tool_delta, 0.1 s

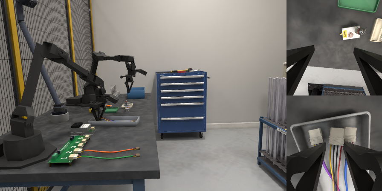R -258 314 1126, -6 100 5, 24 -3 97, 28. L -98 193 1345, -6 100 -2, -2 2 100, 66. Camera 1161, -1 17 99, 100 4 0

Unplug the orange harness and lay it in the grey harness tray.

R501497500502501500505 L500500500500500500500
